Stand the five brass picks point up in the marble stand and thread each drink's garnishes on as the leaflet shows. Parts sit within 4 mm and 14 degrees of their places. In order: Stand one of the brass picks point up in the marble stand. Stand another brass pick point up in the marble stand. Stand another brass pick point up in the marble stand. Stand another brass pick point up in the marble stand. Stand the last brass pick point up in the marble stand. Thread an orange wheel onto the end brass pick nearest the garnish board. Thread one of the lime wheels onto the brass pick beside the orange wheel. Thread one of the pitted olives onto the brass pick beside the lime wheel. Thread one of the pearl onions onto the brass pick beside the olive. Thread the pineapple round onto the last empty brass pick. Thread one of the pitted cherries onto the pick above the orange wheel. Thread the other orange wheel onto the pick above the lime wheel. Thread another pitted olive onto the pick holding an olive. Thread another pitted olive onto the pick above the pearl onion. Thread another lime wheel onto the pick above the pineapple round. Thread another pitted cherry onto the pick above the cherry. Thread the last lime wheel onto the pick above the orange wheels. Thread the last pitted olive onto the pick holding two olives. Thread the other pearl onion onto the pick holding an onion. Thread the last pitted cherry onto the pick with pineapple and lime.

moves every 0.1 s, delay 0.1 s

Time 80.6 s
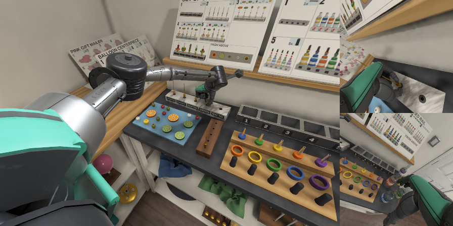C541 R596560273500600501565500576096t515488623i521606624m504606625r487607622l472604602e613552185 L538617397507600502529500404009t515471625i515436626m507458572r490459563l479462557e469542334 E541535

L492479492
L485482484r500500502l500499501
L480484471m500499501r500501501
L478484460r500501501e463486501
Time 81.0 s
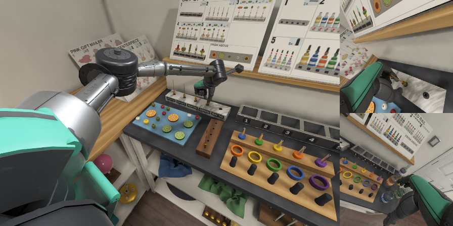C541 R596560273500600501565500576096t515488623i521606624m504606625r487607622l472604602e613552185 L534609393507600502529500404008t515470624i515436625m506457573r490459565l478461559e459538335 E541535

L483482452499501500500e467485499
L490481447
L495481445499502501500
L495481445
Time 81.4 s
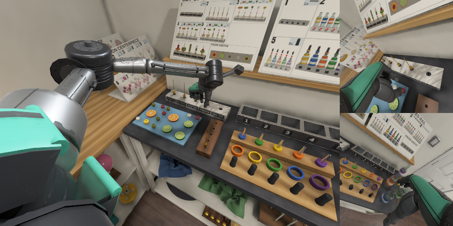C541 R596560273500600501565500576096t515488623i521606624m504606625r487607622l472604602e613552185 L528602373507600502528500404008t515470624i515437625m506456574r490460566l478461559e448534334 E541535

L495481445
L495482445499501501500e495492499
L495486445e498492500
L495491447e504494500
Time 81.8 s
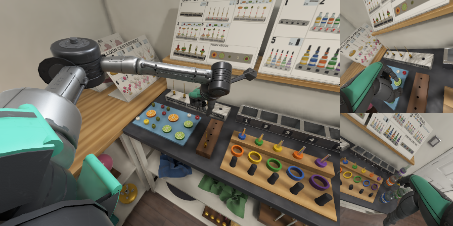C541 R596559273500600501565500576096t515488623i521606624m504606625r487607622l472604602e613552185 L526594351507600502526501403008t515470624i515437625m506456574r490460566l478461559e445530333 E541535

L496496457
L497498469
L498502483
L500500495500501500500
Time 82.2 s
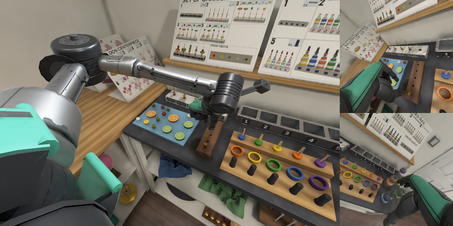C541 R596560273500600501565500576096t515488623i521606624m504606625r487607622l472604602e613552185 L524593335507600502526500403008t515470624i515437625m506456574r490460566l478461559e447531334 E541535

hold
hold
L499505499
L498513499
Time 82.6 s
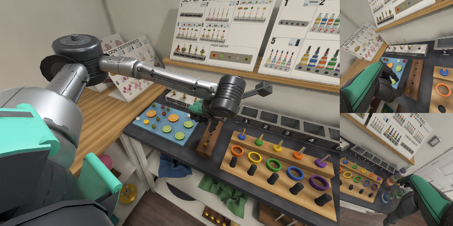C541 R596560273500600501565500576096t515488623i521606624m504606625r487607622l472604602e613552185 L524593334507600502525500403008t515470624i515437625m506456574r490460566l478461559e447531334 E541535

L498524499
L499533500
L500538500e506512502
L500538500e509513501
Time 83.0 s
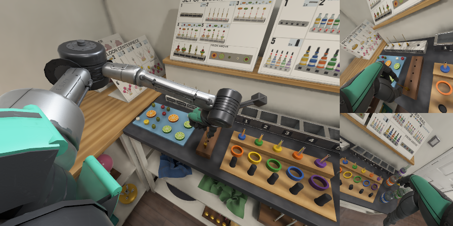C541 R596560273500600501565500576096t515488623i521606624m504606625r487607622l472604602e613552185 L524604334506600502525500403008t515470624i515437625m506456574r490460566l478461559e449536334 E541535

L500531500e507511501
L500523500t500499500i500502500
L499515500t500497500i500504500
L500508500
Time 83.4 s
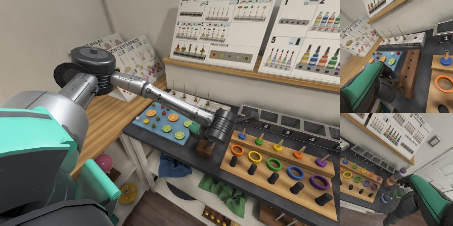C541 R596559273500600501565500576096t515488623i521606624m504606625r487607622l472604602e613552185 L524616334506600502525500403008t515469624i516437625m506456574r490460566l478461559e451539334 E541535

L500503500t500497500i500504500
Lt500497500i500504500
Li500504500
Lt500501500i500501500
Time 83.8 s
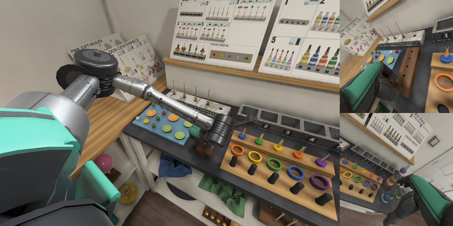C541 R596559273500600501565500576096t515488623i521606624m504606625r487607622l472604602e613552185 L524617334507600502525500403003t515466624i516441626m506456574r490460566l478461559e451540334 E541535

Lt501496499i501505498m500500499r500500499l501500499
Lm500500497r500500497l501500497
L500498500t501494499i501505499
L500490500m500500497r500500497
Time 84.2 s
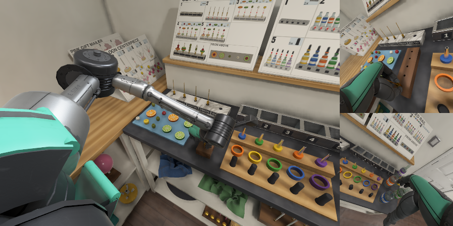C541 R596559273500600501565500576096t515488623i521606624m504606625r487607622l472604602e613552185 L524617334507600502525500403002t515467624i516443625m506456572r490460564l479461557e451540334 E541535

L500480500m500500497r500500497l500500498
L501472502m500500497
L503470505m500500497l500499498e494486500
L507477516500499500500m500500497r499499498e498487500
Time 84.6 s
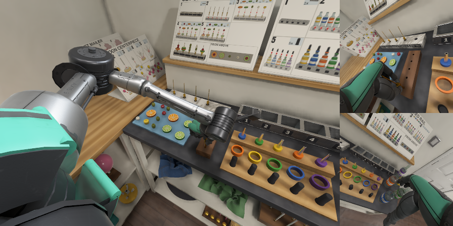C541 R596559273500600501565500576096t515488623i521606624m504606625r487607622l472604602e613552185 L524609335507600502525500403002t515466624i516443626m506456569r491460561l479461555e449536334 E541535

L512488527
L517496538500499500500
L520501546500499500500
L522502550500498500500e517500501
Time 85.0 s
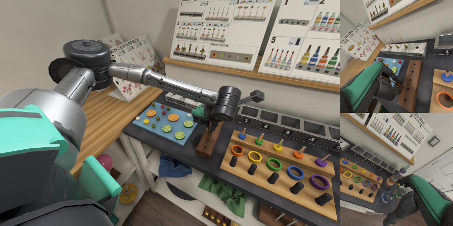C541 R596559273500600501565500576096t515488623i521606624m504606625r487607622l472604602e613552185 L529604347506600502526500404002t515466624i516443626m506456566r490459559l479460554e452534335 E541535

L523502551e521500501
L523502550e524501500
L524502550501499499500e526504499
L525503548e530505497
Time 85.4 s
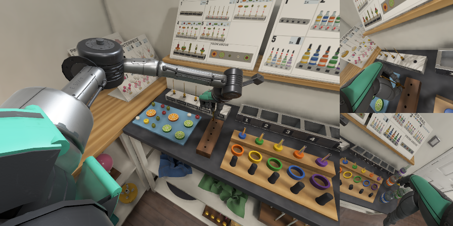C541 R596559272500600501565500576096t515488623i521606624m504606625r487607622l472604602e613552185 L539605368506600501528500404002t515466624i516443626m506456566r490459559l479460554e461535334 E541535

L524506544e533508496
L520504535
L514504525
L508502513
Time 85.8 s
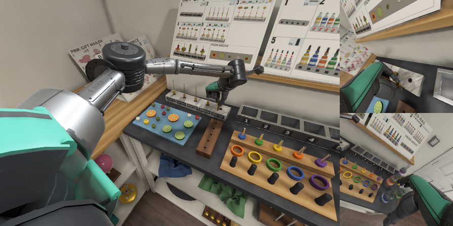C541 R596560273500600501565500576096t515488623i521606624m504606625r487607622l472604602e613552185 L547607384506600501529499404002t515466624i516443626m506456566r490459559l479460554e473538333 E541535

hold
hold
hold
L505502502
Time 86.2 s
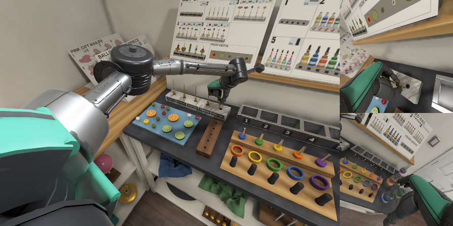C541 R596560273500600501565500576096t515488623i521606624m504606625r487607622l472604602e613552185 L549608386507600502529500404002t515466624i516443626m506456566r490459559l479460554e474539333 E541535

L510504505
L509505504
L503505502
L499504501
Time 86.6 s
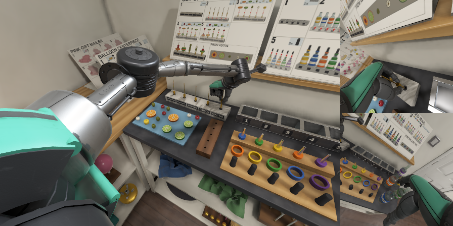C541 R596560273500600501565500576096t515488623i521606624m504606625r487607622l472604602e613552185 L552610388506600502529500404002t515466624i516443626m506456566r490459559l479460554e478540332 E541535

L498503501
L498503500
L499504500
hold
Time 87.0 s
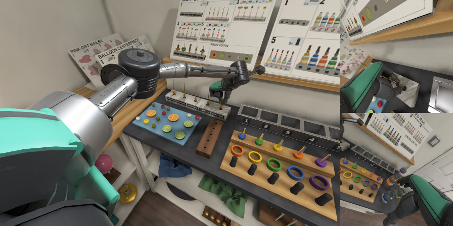C541 R596560273500600501565500576096t515488623i521606624m504606625r487607622l472604602e613552185 L551611388507600502529500404002t515466624i516443626m506456566r490459559l479460554e478541332 E541535

hold
L500499499
hold
L500500500
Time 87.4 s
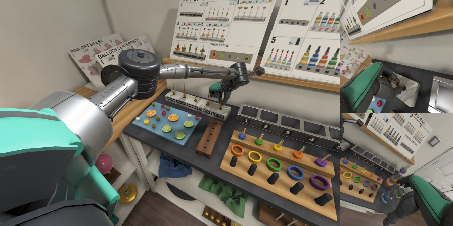C541 R596560273500600501565500576096t515488623i521606624m504606625r487607622l472604602e613552185 L551612388507600502529500404002t515466624i516443626m506456566r490459559l479460554e478541332 E541535

L500506500
L500512499t500496499r500499499
L501514499t500499500i500501500r500499500
L501511499t500501500i500499500r500501500
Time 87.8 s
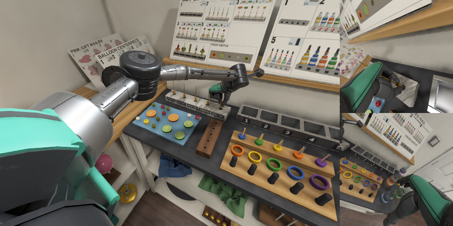C541 R596560273500600501565500576096t515488623i521606624m504606625r487607622l472604602e613552185 L551615388507600502529500404002t515466624i516443626m506456566r490459559l479460554e479543331 E541535

L500506499t500501500i500499500r500501500
L499503500t500502500i500498500
Lt500502500i499497500
Lt500504500i499496500
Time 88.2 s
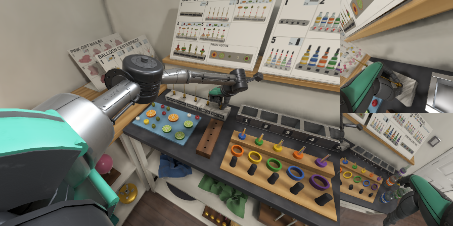C541 R596560273500600501565500576096t515488623i521606624m504606625r487607622l472604602e613552185 L551618388507600502529500404005t515468624i516441626m506456566r490460559l479460554e479544331 E541535

Lt500502500i499495500m500500502r500500502l500500502
Lm500499504r500500504
L500498500i500498500r500500504
L500490499m500500502r500499503l500500502
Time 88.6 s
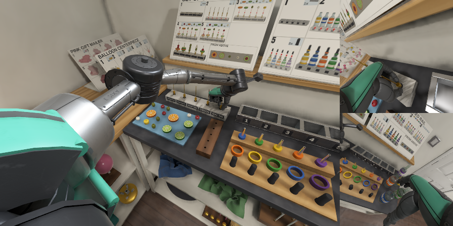C541 R596560273500600501565500576096t515488623i521606624m504606625r487607622l472604602e613552185 L551618388507600502529500404010t515470624i515436626m506455569r490460562l478460556e479544331 E541535

L498482498t500501500i500499499m500500502r500500502e496488503
L493480493t500507500i499494499m500500502r500500502l500500502
L487483487t500512500i499488500m500500502r500500502
L477487481t500516500i499484500m500500502
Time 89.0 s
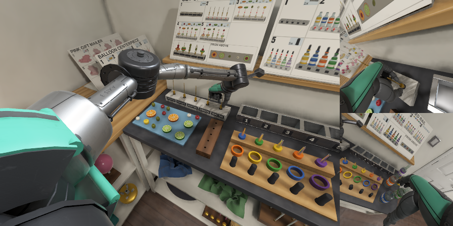C541 R596560273500600501565500576096t515488623i521606624m504606625r487607622l472604602e613552185 L550611386507600502529500404015t515474625i515432625m506455572r490460565l478460558e474539333 E541535

L468492480t500512500i500488500l500501501
L459497486m500501501
L452503493m500501501l501501501
L447506499m500501501e451496499
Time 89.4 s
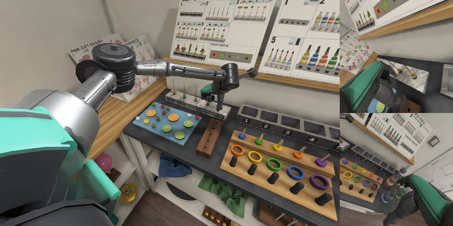C541 R596559273500600501565500576096t515488623i521606624m504606625r487607622l472604602e613552185 L536608379507600503529501404036t515488625i515418625m506456573r490460566l478461559e456537335 E541535

L445507500
L445507501
L445508500
L447507501
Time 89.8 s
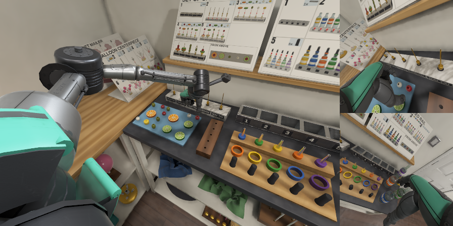C541 R596560273500600501565500576096t515488623i521606624m504606625r487607622l472604602e613552185 L513611380507600503529501404036t515488625i515418625m506457574r490460566l479461559e436537332 E541535

L450506501
L460505501
L472504500
L486502500
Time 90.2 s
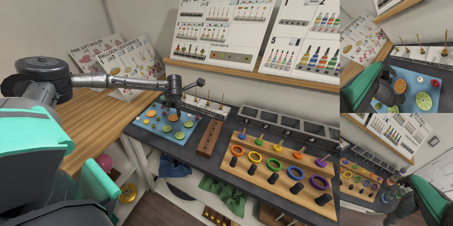C541 R596560273500600501565500576096t515488623i521606624m504606625r487607622l472604602e613552185 L495614380507600503529501404036t515488625i515418625m506457574r490460566l479461559e421539325 E541535

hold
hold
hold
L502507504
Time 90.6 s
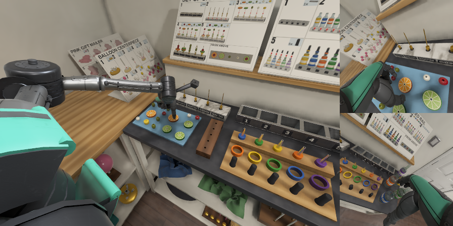C541 R596560273500600501565500576096t515488623i521606624m504606625r487607622l472604602e613552185 L493614380507600502529500404036t515488625i515418625m506457574r490460566l479461559e420539325 E541535

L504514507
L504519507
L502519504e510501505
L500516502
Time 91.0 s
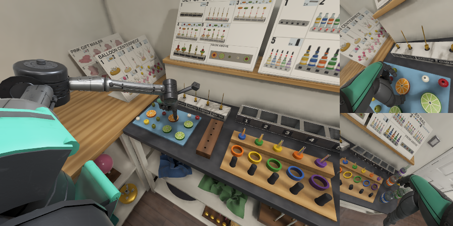C541 R596560273500600501565500576096t515488623i521606624m504606625r487607622l472604602e613552185 L494620382507600502529500404036t515488625i515418625m506457574r490460566l479461559e424540327 E541535

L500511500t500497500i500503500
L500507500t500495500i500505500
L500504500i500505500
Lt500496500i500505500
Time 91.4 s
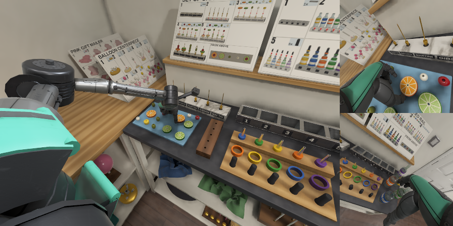C541 R596560273500600501565500576096t515488623i521606624m504606625r487607622l472604602e613552185 L494625382507600502529500404031t515485625i515422625m506457574r490460566l479461559e426540328 E541535

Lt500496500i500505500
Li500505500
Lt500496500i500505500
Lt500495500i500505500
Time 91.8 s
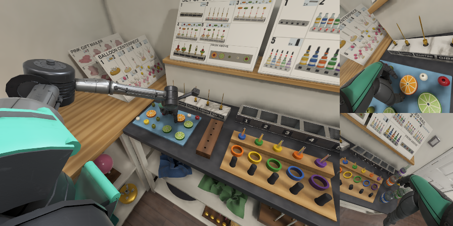C541 R596560273500600501565500576096t515488623i521606624m504606625r487607622l472604602e613552185 L494625382507600502529500404025t515482625i515427625m506457574r490460566l479461559e426540328 E541535

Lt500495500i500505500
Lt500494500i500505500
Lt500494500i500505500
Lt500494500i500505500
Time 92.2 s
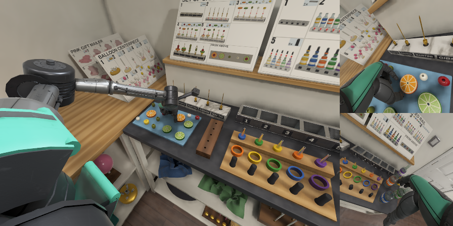C541 R596560273500600501565500576096t515488623i521606624m504606625r487607622l472604602e613552185 L494625382507600502529500404018t515478625i515433625m506457574r490460566l479461559e426540328 E541535

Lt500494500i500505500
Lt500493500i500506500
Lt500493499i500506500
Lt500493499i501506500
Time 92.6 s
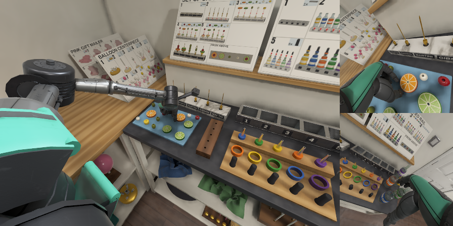C541 R596560273500600501565500576096t515488623i521606624m504606625r487607622l472604602e613552185 L494625382507600502529500404008t515471625i515439626m506457574r490460566l479461559e426540328 E541535

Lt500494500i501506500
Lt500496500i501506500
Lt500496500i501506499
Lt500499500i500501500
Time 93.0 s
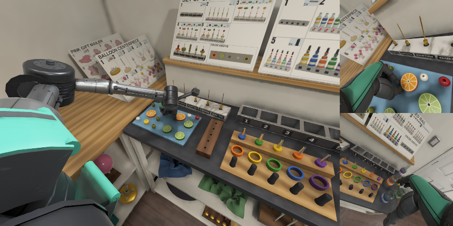C541 R596560273500600501565500576096t515488623i521606624m504606625r487607622l472604602e613552185 L494625382507600502529500404000t515465625i516445626m506457574r490460566l479461559e426540328 E541535

L500498500t500506500i498489499
L500495500t500514500i498483500
L500490500t500518499i499481499
L500486500t500517500i499481500
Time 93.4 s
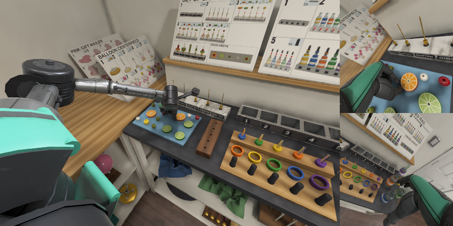C541 R596560273500600501565500576096t515488623i521606624m504606625r487607622l472604602e613552185 L494624382507600502529500404011t515473625i515436625m506457574r490460566l479461559e425540327 E541535

L500483500t500513500i500485500
L500482500
L501484500
L501487500
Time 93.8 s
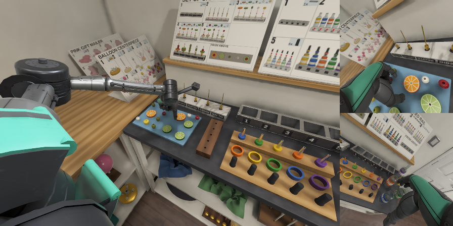C541 R596560273500600501565500576096t515488623i521606624m504606625r487607622l472604602e613552185 L494617382507600503529500404035t515488625i515418625m506457574r490460566l479461559e423539326 E541535

L502492499499501500500
L504495499
L507498499500502500500
L509499498500502500500
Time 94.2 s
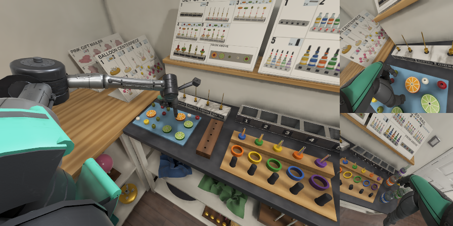C541 R596560273500600501565500576096t515488623i521606624m504606625r487607622l472604602e613552185 L495614382507600502528500404036t515489624i515418625m506457574r490460566l479461559e423538327 E541535

L510500498500504500500
L511500498500504500500
L510500498500504500500
L507500499500503500500
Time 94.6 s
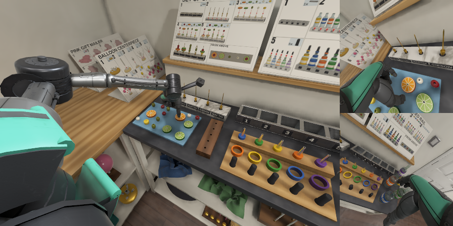C541 R596560273500600501565500576096t515488623i521606624m504606625r487607622l472604602e613552185 L500614381507600501523500403036t515489624i515418625m506457574r490460566l479461559e426538328 E541535

L504500499
hold
hold
hold
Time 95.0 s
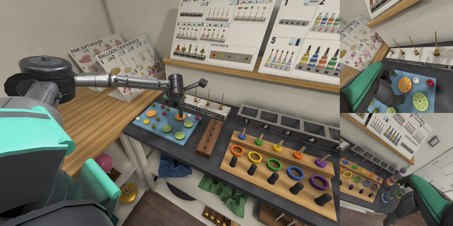C541 R596560273500600501565500576096t515488623i521606624m504606625r487607622l472604602e613552185 L501614381507600501521500402036t515489624i515418625m506457574r490460566l479461559e426538328 E541535

L502507504
L504516507
L504521507e512502505
L502520504
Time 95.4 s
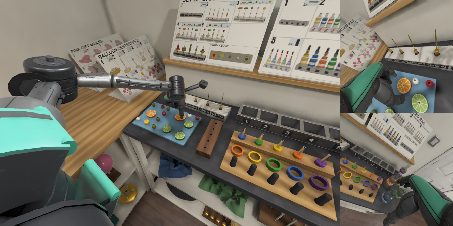C541 R596560273500600501565500576096t515488623i521606624m504606625r487607622l472604602e613552185 L502618383507600501521500402036t515489624i515418625m506457574r490460566l479461559e429539329 E541535

L501515502
L500512500
L500506500
L500504500
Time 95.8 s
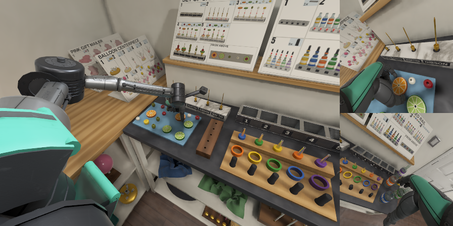C541 R596560273500600501565500576096t515488623i521606624m504606625r487607622l472604602e613552185 L503624383507600501521500402036t515489624i515418625m506457574r490460566l479461559e431541330 E541535

hold
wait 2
Lt500494500i500505500
hold
Li500505500
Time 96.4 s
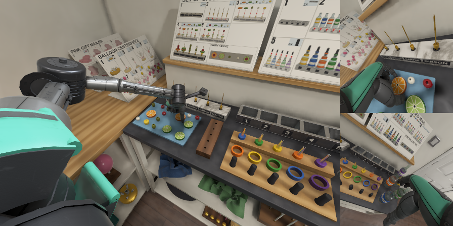C541 R596560273500600501565500576096t515488623i521606624m504606625r487607622l472604602e613552185 L503625384507600501521500402033t515487625i515420625m506457574r490460566l479461559e431541330 E541535

Lt501500500i500505500
Lt501497500m500500499r500500499
Lt501496500m500500497r500500497l500500498
Lt500494499
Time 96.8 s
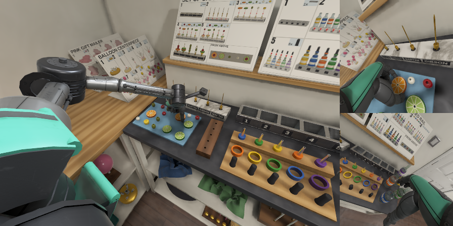C541 R596560273500600501565500576096t515488623i521606624m504606625r487607622l472604602e613552185 L503625384507600501521500402031t515485625i515422626m506457574r490460566l479461559e431541330 E541535

Li501504499m500500497r500500497l500500497
Li501505499m500500497r500500497
hold
Lm500500498r500499498l500499499
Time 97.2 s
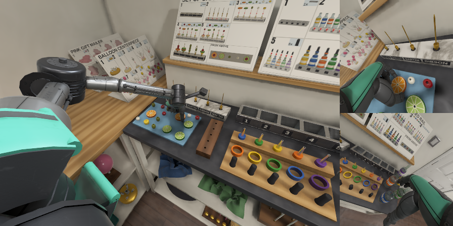C541 R596560273500600501565500576096t515488623i521606624m504606625r487607622l472604602e613552185 L503625384507600501521500402029t515484624i515422625m506456569r490460561l479461556e431541330 E541535

L500495500
L500485500
L499473504
L496464510500499500500
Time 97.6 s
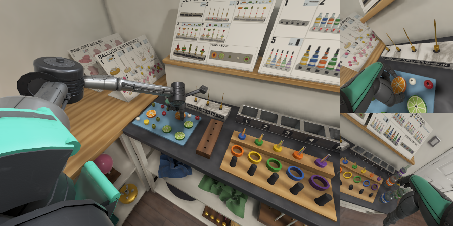C541 R596560273500600501565500576096t515488623i521606624m504606625r487607622l472604602e613552185 L502620384507600501521500402029t515484624i515423625m506456568r490459561l478460555e430539329 E541535

L491460521500498500500
L487462532500497500500
L485465539500496500500e502490501
L485466541500496500500e507489503
